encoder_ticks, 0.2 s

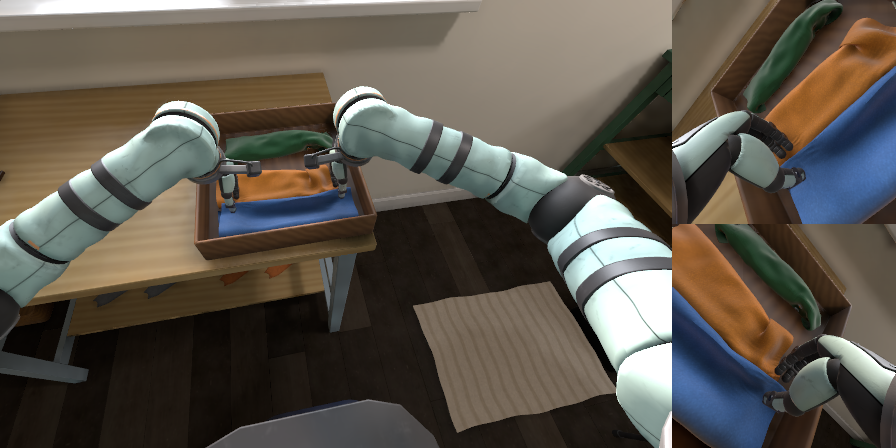R joints 70 42 -51 97 82 -106 93, 572 -114 32, -24 0 -97, 97 1 -24, 24, tips 13 21 105, 18 57 105, 4 58 105. L joints 67 35 -45 96 79 -113 95, 570 93 32, -24 0 -97, -97 0 24, 24, tips 13 -21 104, 18 -58 105, 4 -57 105. Torso joints 154. Base. Camera 201 -16 491, 53 -14 -84, -18 -98 5
2842,2530,1469,3148,2981,847,3107,24,13,21,105,18,57,105,4,58,105,2808,2452,1536,3136,2951,758,3130,24,13,-21,104,18,-58,105,4,-57,105,154,0,0,2048

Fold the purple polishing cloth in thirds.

2851,2533,1472,3149,2993,839,3111,25,13,20,105,18,58,105,4,59,105,2817,2454,1538,3136,2965,749,3135,26,13,-21,104,18,-58,105,4,-58,105,154,0,0,2048
